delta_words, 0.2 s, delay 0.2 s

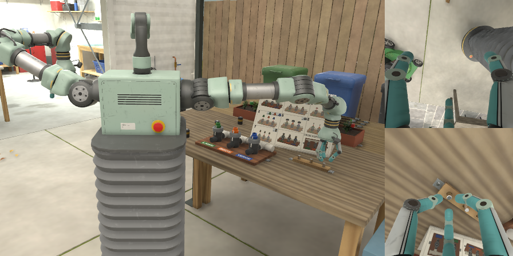R 612 585 1331, -1 100 1, -83 -1 56, 29, tips 0 -23 147, 20 11 147, -20 11 147. L -570 331 1452, 0 100 0, 100 0 3, 142, tips 0 82 147, 71 -41 147, -71 -41 147. Base. Camera 644, 1 32 95, 100 -2 0

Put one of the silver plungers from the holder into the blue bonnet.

R left 1 down 4 tipaway 0 open 1t500500500i500500500m500500500 L right 0 tipaway 0
